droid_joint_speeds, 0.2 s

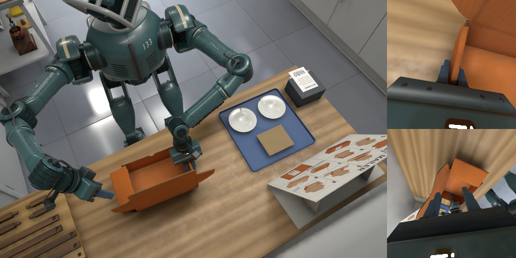R joints 108 38 -87 60 -65 95 -97, 576 -224 250, 8 39 -92, -81 -51 -29, 50. L joints 98 23 -109 99 -116 69 -93, 538 65 22, 48 2 -88, 5 -100 0, 14. Torso joints 262. Base. Camera 910 -34 1121, -44 14 -89, 36 93 -3

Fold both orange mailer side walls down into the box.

[-0.15, 0.35, -0.01, 0.58, -0.25, 0.04, -1.04, 0.54, 0.00, 0.00, 0.00, 0.00, 0.00, 0.00, 0.00, 0.88, 0.000, 0.000, 0.000, 0.00]
